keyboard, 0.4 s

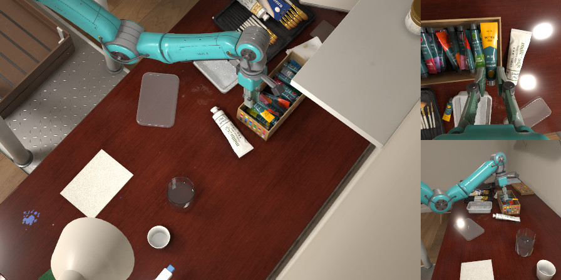R 169 1573 723, 7 97 -23, -67 -12 -74, 18. Camera 1692, 3 93 35, 100 -3 0

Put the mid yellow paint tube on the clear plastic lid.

> r1 x10
